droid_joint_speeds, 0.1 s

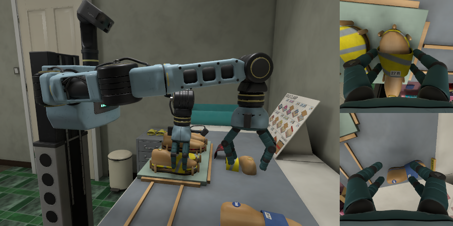R joints 94 25 -85 44 -93 96 -146, 630 -251 163, 1 0 -100, 97 -25 1, 56, tips 19 -36 131, 19 36 131, -19 36 131, -19 -36 131. L joints 86 2 -93 79 -91 86 -9, 431 -76 69, -4 -1 -100, 6 -100 1, 70, tips 19 41 131, 19 -45 131, -19 -39 131, -19 37 131. Torso joints 644. Base. Camera 549 -775 366, -21 96 -17, 98 22 0

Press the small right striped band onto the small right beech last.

[0.00, 0.00, 0.00, 0.01, 0.00, 0.00, 0.00, 0.50, 0.000, 0.000, 0.000, 0.000, 0.000, 0.000, 0.000, 0.000, 0.000, 0.000, 0.000, 0.000, 0.23, 0.09, 0.20, 0.08, 0.18, 0.25, 0.16, 0.32, 0.000, 0.000, 0.000, 0.000, -0.009, 0.000, 0.000, -0.009, 0.000, 0.000, 0.000, 0.000, 0.000, 0.000, 0.000, 0.00]
